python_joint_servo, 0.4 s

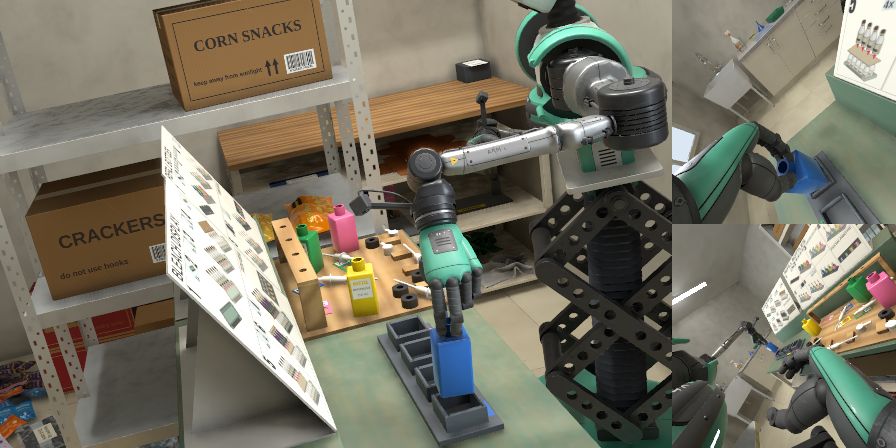R joints -27 12 -2 139 95 -79 15, 197 -5 183, -59 81 -1, 81 59 -1, 51, tips 15 14 124, 24 80 126, 6 80 125, -10 40 66, -21 39 60. L joints 92 105 -89 90 54 -87 92, 291 731 165, 1 0 -100, 27 -96 0, 15, tips 15 -30 124, 24 -58 125, 6 -62 125, -10 -43 56, -22 -41 51. Torso joints 254. Base. Camera 183 1730 707, 22 -91 -34, -97 -17 -17
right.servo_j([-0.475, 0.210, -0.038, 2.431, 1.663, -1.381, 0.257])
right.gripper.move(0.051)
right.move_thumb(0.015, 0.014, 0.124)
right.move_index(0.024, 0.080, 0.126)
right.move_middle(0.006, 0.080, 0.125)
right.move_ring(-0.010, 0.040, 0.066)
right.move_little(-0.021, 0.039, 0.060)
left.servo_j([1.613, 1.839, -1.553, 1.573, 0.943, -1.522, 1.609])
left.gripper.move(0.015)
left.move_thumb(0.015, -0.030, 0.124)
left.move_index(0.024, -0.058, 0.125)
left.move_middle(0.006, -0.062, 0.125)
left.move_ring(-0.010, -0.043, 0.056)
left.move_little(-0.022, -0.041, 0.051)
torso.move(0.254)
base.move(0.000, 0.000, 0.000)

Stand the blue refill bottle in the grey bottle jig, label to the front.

right.servo_j([-0.475, 0.210, -0.038, 2.431, 1.664, -1.381, 0.256])
right.move_thumb(0.015, 0.013, 0.124)
right.move_middle(0.006, 0.079, 0.125)
left.servo_j([1.601, 1.803, -1.563, 1.517, 0.944, -1.542, 1.657])
left.gripper.move(0.001)
left.move_thumb(0.015, -0.038, 0.122)
left.move_index(0.023, -0.055, 0.124)
left.move_middle(0.006, -0.056, 0.122)
left.move_ring(-0.010, -0.042, 0.056)
left.move_little(-0.021, -0.041, 0.051)
